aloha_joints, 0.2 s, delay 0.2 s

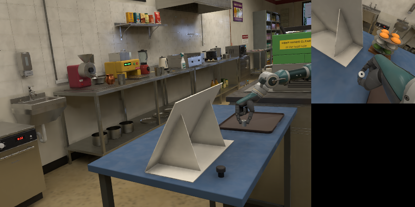R joints 94 87 -101 127 -99 43 -140, 445 -222 72, -5 36 -93, 99 16 0, 8, tips 15 29 124, 15 60 125, 7 45 63, -10 42 56, -22 41 51. Torso joints 633. Base. Camera 63 1018 440, 56 -80 -20, -83 -55 -9
[1.638, 1.527, -1.757, 2.210, -1.726, 0.746, -2.449, 0.08, 0.015, 0.029, 0.124, 0.015, 0.060, 0.125, 0.007, 0.045, 0.063, -0.010, 0.042, 0.056, -0.022, 0.041, 0.051, 0.633, 0.000, 0.000, 0.000]

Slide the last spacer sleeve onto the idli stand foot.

[1.687, 1.346, -1.661, 1.996, -1.722, 0.865, -2.303, 0.00, 0.017, 0.040, 0.121, 0.018, 0.050, 0.122, 0.007, 0.045, 0.063, -0.010, 0.043, 0.056, -0.022, 0.042, 0.051, 0.633, 0.000, 0.000, 0.000]
